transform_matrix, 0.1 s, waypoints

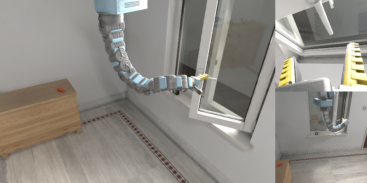R -137 589 439, -90 29 -32, -31 10 95, 92. Base. Camera 1102 1047 1104, -67 -55 -50, -64 77 1
matrix: -0.304 -0.308 -0.901 -0.137 -0.953 0.099 0.288 0.589 0.000 0.946 -0.323 0.439; gripper: 0.092
base: 0.000 0.000 0.000

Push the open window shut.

matrix: -0.310 -0.307 -0.900 -0.160 -0.951 0.106 0.291 0.550 0.006 0.946 -0.324 0.438
